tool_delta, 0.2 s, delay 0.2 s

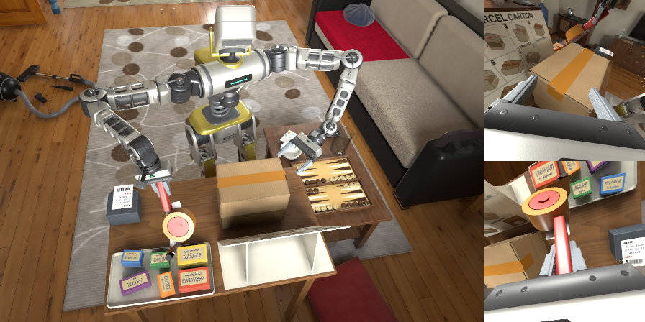R -229 952 658, 22 97 -11, -97 20 -12, 22. L 225 979 831, -74 39 -55, -59 3 81, 100. Base. Camera 1215, 3 76 65, 100 -4 0

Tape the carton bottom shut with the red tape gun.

R510548529482539531478 L411471521459489518500 B500500500
